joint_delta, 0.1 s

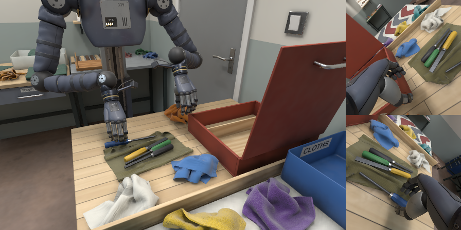R joints 11 23 -49 111 -6 -77 54, 437 -85 845, 0 0 -100, 100 -1 0, 39, tips 15 20 125, 21 74 125, 4 74 125, -12 74 122, -28 76 110. L joints 11 33 -33 122 12 -80 39, 457 165 922, -1 0 -100, -100 9 1, 53, tips 15 -13 125, 21 -81 126, 4 -81 126, -13 -81 121, -28 -82 110. Torso joints 809. Base. Camera 1165 -195 1304, -81 37 -46, 41 91 1

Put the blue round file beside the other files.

R498499499491496508502501t500499500i500500500m500500500r500500500l500501500 L500500500500500500500499t500501500i500500500m500500500r500500500l500501500 B500500500
